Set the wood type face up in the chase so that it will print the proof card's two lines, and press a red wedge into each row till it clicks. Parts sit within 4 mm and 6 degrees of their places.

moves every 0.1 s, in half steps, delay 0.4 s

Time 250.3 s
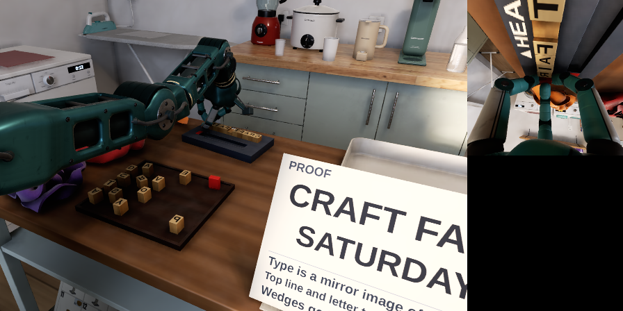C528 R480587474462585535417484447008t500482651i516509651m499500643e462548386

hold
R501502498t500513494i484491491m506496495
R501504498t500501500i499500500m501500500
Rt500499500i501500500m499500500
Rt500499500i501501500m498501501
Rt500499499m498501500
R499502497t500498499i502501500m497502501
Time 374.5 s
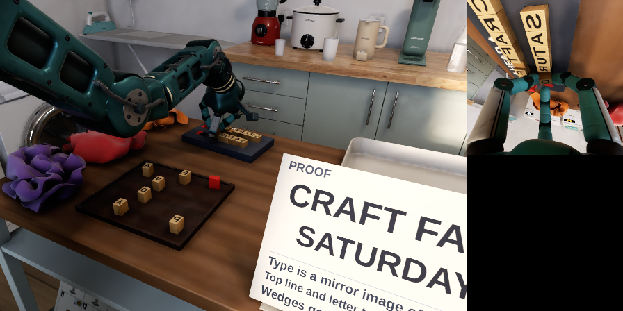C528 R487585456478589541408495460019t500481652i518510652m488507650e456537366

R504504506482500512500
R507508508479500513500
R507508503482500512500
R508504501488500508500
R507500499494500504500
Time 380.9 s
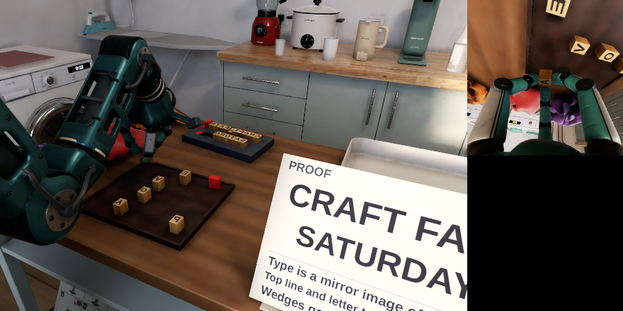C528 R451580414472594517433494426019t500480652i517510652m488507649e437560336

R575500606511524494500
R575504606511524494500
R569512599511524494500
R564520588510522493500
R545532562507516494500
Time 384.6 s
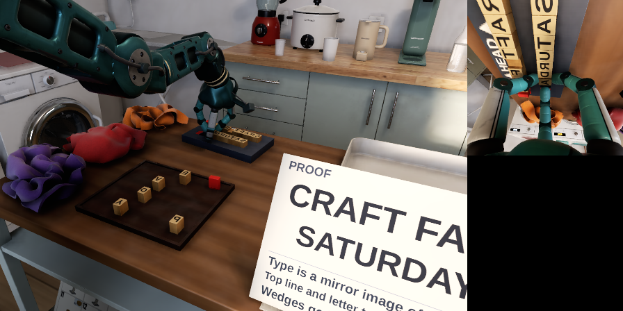C528 R484588458481596523412494452020t500480652i518510652m488507649e455526375

R498492499t500499500m497502501
R498484499t500499500m496502502
R498470499m496503502
R496458494m496502502
R485464465500498504500
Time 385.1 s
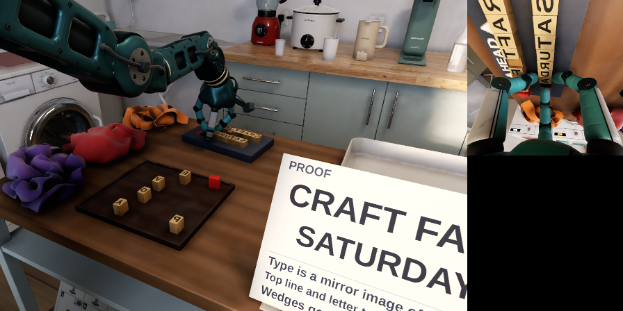C528 R485587458481596523412494452025t500477652i520512652m485509649e455526376

R473476433501494507500m498501501
R461486406502492510500
R456490393501492512500
R453494385501492513500
R453494385501492513500
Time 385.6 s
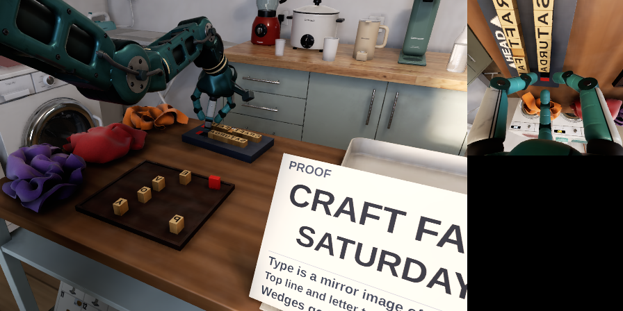C528 R483580456481595523412494452030t500476652i521512652m480511652e454530373

R453496385499492513500
R453498385499490513500
R453500385500490515500
R453500385500492515500
R452500387499492513500
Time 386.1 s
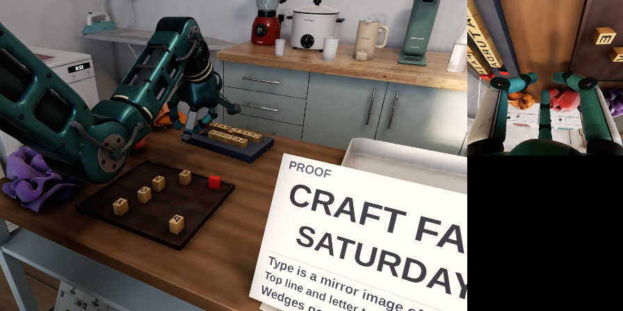C528 R471576428471593524417488446031t500476652i521512652m479512652e449551352

R453502389499492513500
R459506401499492513500
R464508414500492511500
R472510435500494509500
R481512454
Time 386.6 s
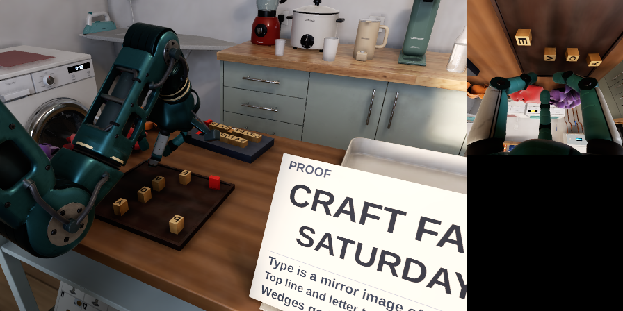C528 R459575398460589522422480440031t500476652i521512652m479512652e442561330

R493512477498498504500
R497510492
hold
R502504501
hold
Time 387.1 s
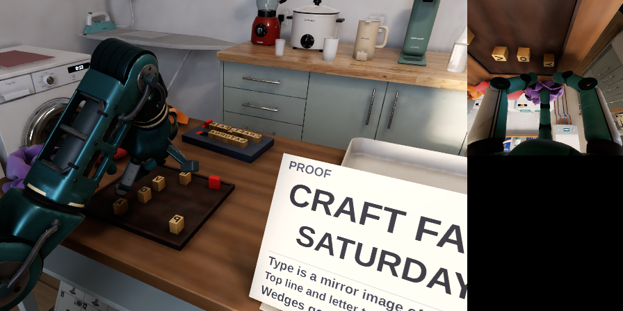C528 R450577378452585521427474436031t500476652i521512652m479512652e433565315

hold
hold
R487516505
R475530511
R478536510
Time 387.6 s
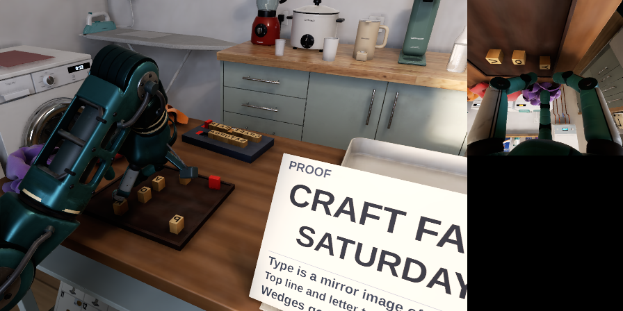C528 R450578377451585520428473436031t500476652i521512652m479512652e433565314

R489530504
R496526500
R500522500
R500516500
R500512500
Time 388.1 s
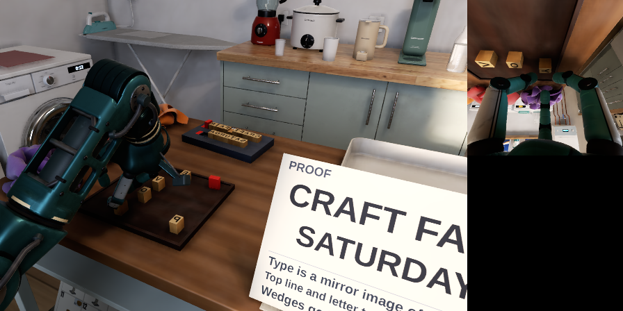C528 R446584379451585520428473436031t500476652i521512652m479512652e430565311

hold
hold
hold
Rt500504500i496498500m504498500
hold
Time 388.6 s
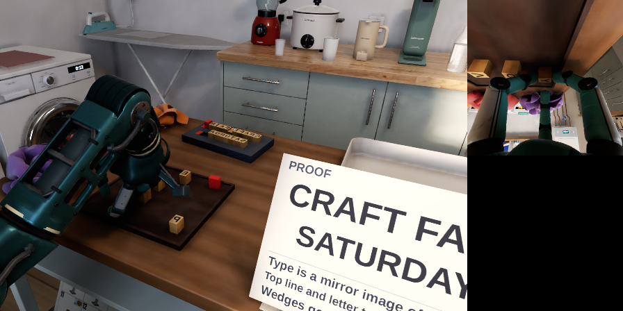C528 R446589379451585520428473436031t500476652i521512652m479512652e428565308

Rt500504500m504497500
Rt500499500i499500500m501500500
Rt500503499i496497498m504498498
Rt500504498i494497497m505497497
R500498500t500506498
R500492500i495497498m503498499
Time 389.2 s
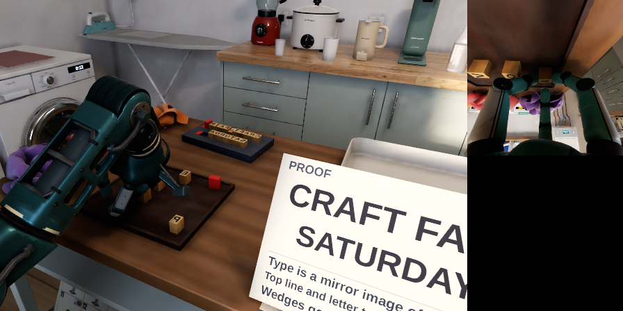C528 R446589379451585520428473436024t500479652i518511653m483510653e428565308

R500478500
R500464500
R500452509500506500500
R501444522500514500500
R507452549500534500500
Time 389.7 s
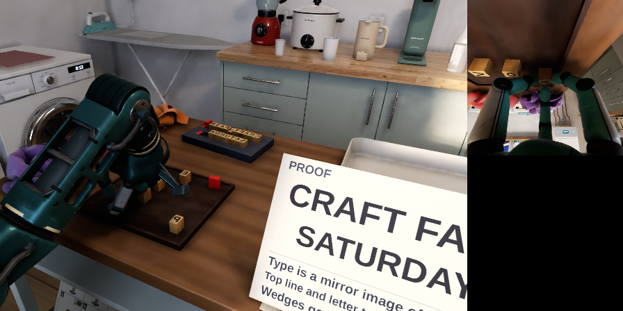C528 R446587379451585520428473436019t500480652i517510652m488507650e428565308

R511470584499560502500
R513486609499578502500
R512496619500586500500
R512504619500586500500
R513512613500584500500
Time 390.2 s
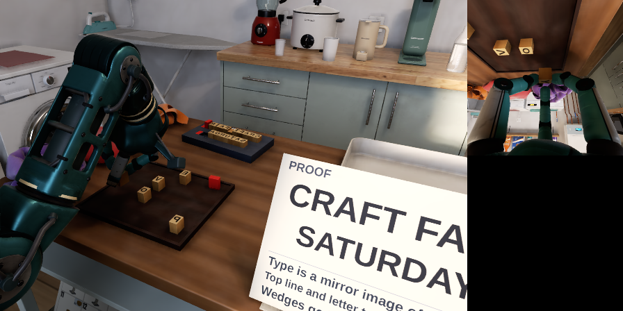C528 R447575386456585529417474450019t500480652i517510652m489507650e433565316

R511526588501566498500
R506546551501538498500
R503554519500516500500
R501550503
R501538498
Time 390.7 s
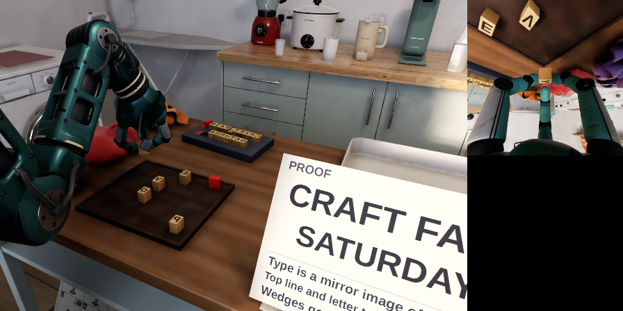C528 R451576417486585551406473520019t500480652i517510652m489507650e434561336

R501524498
R500512500
hold
R500502500
hold
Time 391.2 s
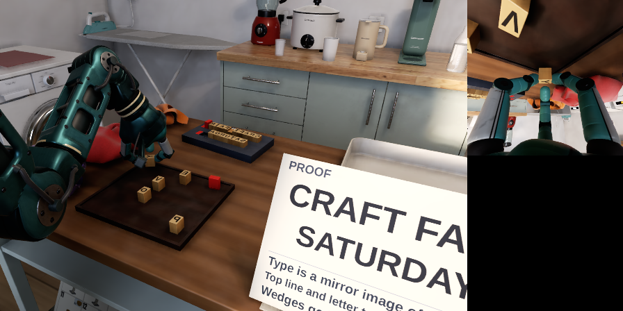C528 R452588421492585552409473530019t500480652i517510652m489507650e432560337

hold
Rt500502499i497498499
Rt500501500i499500500
R499500502t500499500i501500500m499501500
Rt500498500i501501500m498501500
R499498502t500498499i502501499m497502500
R499496502t500497499i502501499
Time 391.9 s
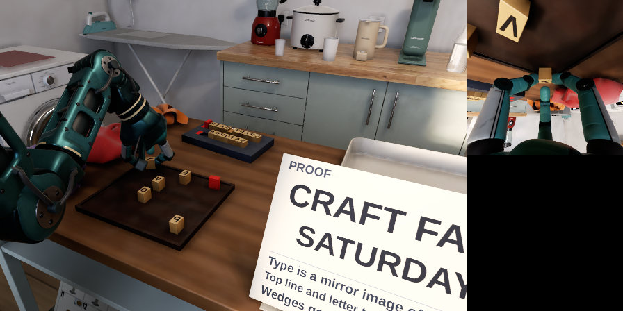C528 R452589421492585552409473530019t500480652i518510652m489507650e432561336

R499492502t500498500i502501500m498501500
R500484500m495503502
R500466500m494503502
R505450502502506501500m495503502
R529450524515530505500m497502501
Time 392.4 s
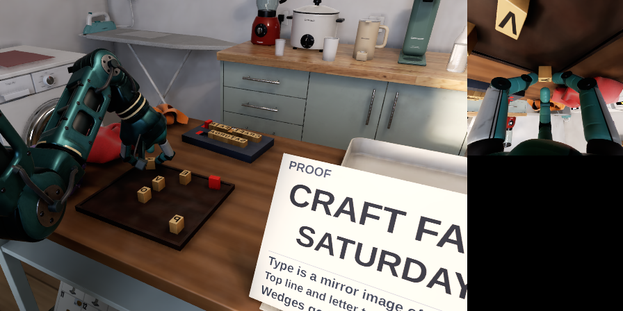C528 R452588422492585552409473530023t500478652i519511652m487508650e432560337

R556456545529558509500
R575464553539578511500
R582466552543588513500m499501500
R580470547544590515500
R573472542545590518500
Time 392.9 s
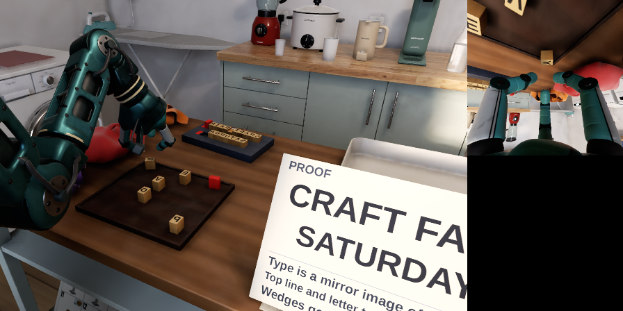C528 R454579424496582556412470537031t500476652i521512652m480511652e433559341

R562478539545590522500
R552484536543590526500
R539492531540588529500
R527496523537588534500
R511500516531588538500
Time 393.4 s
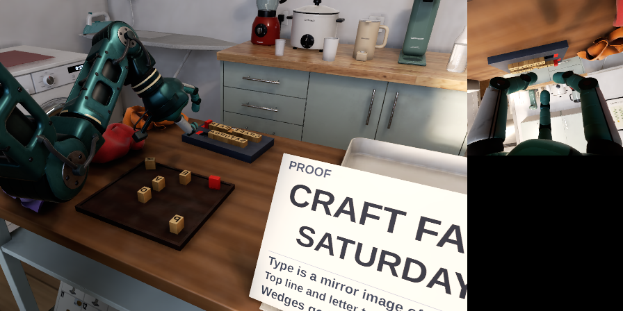C528 R475569437538560571462440571032t500476652i521512652m479512652e436554351

R499504508525588542500
R480510500517588545500
R467514490511588549500
R453516479500588553500
R441518469491586555500
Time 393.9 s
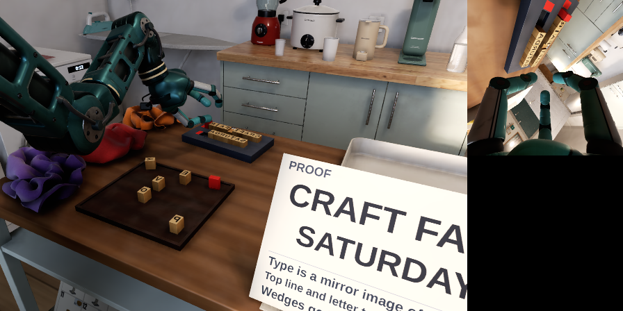C528 R485567444570553548527418551032t500476652i521512652m479512652e439543366

R429516457482582555500
R422518450475578557500
R423518446468568551500
R432520446467556544500
R446520454473540532500
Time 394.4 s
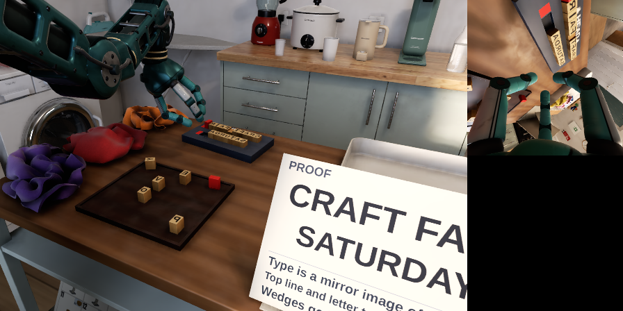C528 R475572439556583492582444493032t500476652i521512652m479512652e443526379

R465518467481526522500
R481514483491514511500
R494510493
R498506499
R500504500
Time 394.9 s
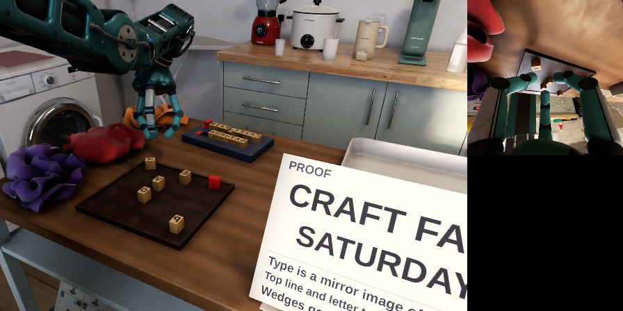C528 R455576425503587451584471455032t500476652i521512652m479512652e449519382

hold
hold
R499516487
R500530476
R501536478
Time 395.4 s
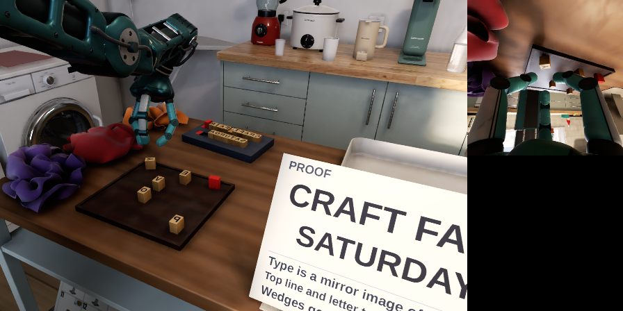C528 R452579422496585447583473451032t500476652i521512652m479512652e450520381

R500532489
R500528496
R500522500
R501514503
R500510500
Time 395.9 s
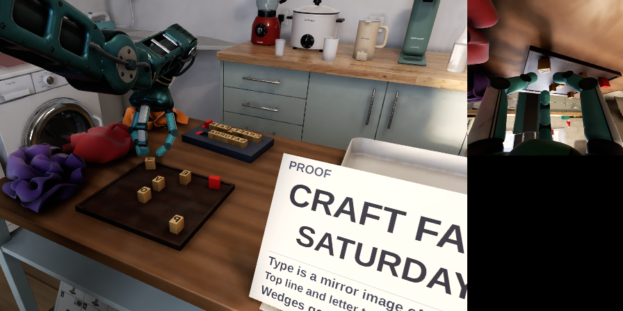C528 R452583419496585448583473451032t500476652i521512652m479512652e450526378

R500506500500500500500
hold
hold
hold
Rt500504500i497498500m504498500
